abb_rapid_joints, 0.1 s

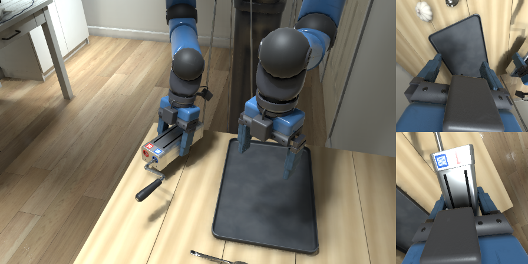R joints -23 -2 99 -13 -89 43, 447 -116 65, 21 -15 -97, -36 -93 7, 69. L joints -9 26 86 1 -114 -16, 573 135 197, -2 -1 -100, -43 -90 2, 94. Torso joints 776. Camera 1066 157 648, -74 -24 -63, -30 95 -1
T_ROB_R: MoveAbsJ [-22.6,-1.7,99.3,-12.6,-89.4,42.5], vmax, fine, tool0;
T_ROB_R: g_MoveTo 69.4;
T_ROB_L: MoveAbsJ [-9.0,26.5,86.3,0.8,-113.6,-16.3], vmax, fine, tool0;
T_ROB_L: g_MoveTo 94.0;
Set_torso [775.8];

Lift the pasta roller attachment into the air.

T_ROB_R: MoveAbsJ [-22.2,-2.5,101.9,-12.6,-90.1,34.1], vmax, fine, tool0;
T_ROB_R: g_MoveTo 59.5;
T_ROB_L: MoveAbsJ [-12.4,26.6,85.5,1.4,-113.0,-21.3], vmax, fine, tool0;
T_ROB_L: g_MoveTo 54.0;
